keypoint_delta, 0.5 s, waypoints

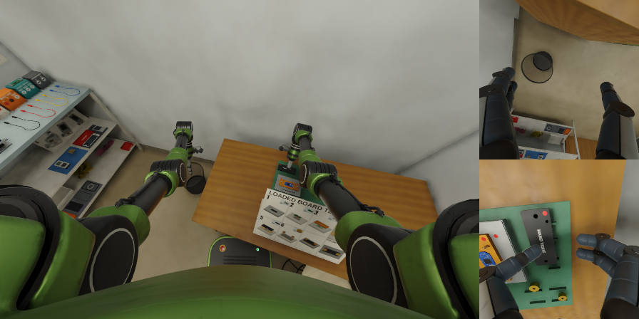R 302 864 499, 0 100 5, 33 -4 94, 47, tips 0 -33 129, 12 32 131, -12 31 131. L -288 857 501, 0 100 0, -3 0 -100, 126, tips 0 75 145, 12 -74 147, -12 -74 147. Base. Camera 910, 0 86 52, 100 0 0

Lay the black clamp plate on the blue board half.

R495524475500498485501504494t500499500i500500500m500501499 L500500500 B500500500
